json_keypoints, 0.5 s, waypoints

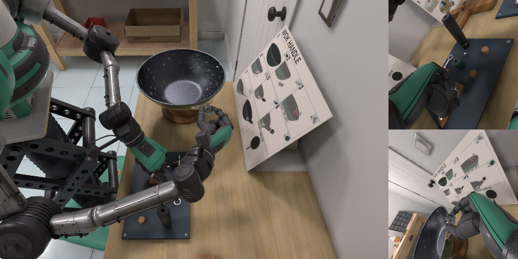R 497 -214 201, 3 100 -7, 98 -4 -20, 11, tips 16 29 124, 16 64 126, 7 45 63, -10 43 56, -22 42 51. L 314 -257 16, 0 0 -100, -63 77 0, 0, tips 18 -35 106, 19 -57 108, 7 -45 65, -10 -42 58, -22 -42 52. Base. Camera 341 -603 646, 17 60 -78, 96 -29 -1
{"right": {"points": [493.5, -333.9, 208.8, 481.6, -213.7, 203.8, 511.6, -214.8, 197.7], "thumb": [15.8, 28.9, 124.5], "index": [15.5, 63.9, 125.5], "middle": [6.7, 44.9, 63.0], "ring": [-10.5, 42.8, 55.8], "little": [-21.9, 41.8, 51.0]}, "left": {"points": [313.5, -256.8, 136.1, 307.1, -249.3, 16.0, 319.9, -265.0, 16.1], "thumb": [17.5, -35.4, 106.0], "index": [18.5, -56.7, 107.7], "middle": [6.7, -44.6, 64.5], "ring": [-10.4, -42.1, 57.6], "little": [-21.6, -41.5, 52.3]}, "base": [0.0, 0.0, 0.000]}

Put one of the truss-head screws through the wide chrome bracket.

{"right": {"points": [493.4, -333.7, 209.0, 486.6, -213.7, 202.9, 506.2, -214.4, 199.0], "thumb": [19.4, 65.8, 107.6], "index": [22.4, 27.5, 107.0], "middle": [6.7, 45.0, 63.0], "ring": [-10.7, 43.1, 55.4], "little": [-21.3, 40.9, 51.8]}, "left": {"points": [320.7, -241.1, 235.3, 310.7, -237.9, 115.3, 324.1, -253.4, 115.5], "thumb": [18.4, -38.2, 104.7], "index": [18.9, -53.2, 106.0], "middle": [6.8, -44.6, 64.5], "ring": [-10.6, -42.4, 57.2], "little": [-20.7, -40.6, 53.0]}, "base": [0.0, 0.2, 0.000]}
